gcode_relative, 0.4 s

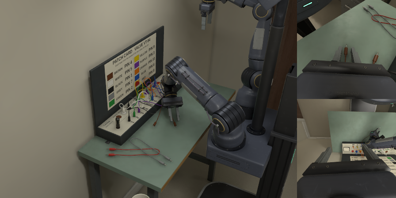R 393 -309 463, -1 0 -100, -10 100 0, 100. L 394 37 33, -49 58 -65, 76 65 0, 28. Base. Camera -248 1397 1110, 43 -73 -53, -86 -51 0

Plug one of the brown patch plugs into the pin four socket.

T2 G91 G1 X-0.4 Y-0.6 Z-14.2 A0.1 B0.2 C-0.4 S23.5
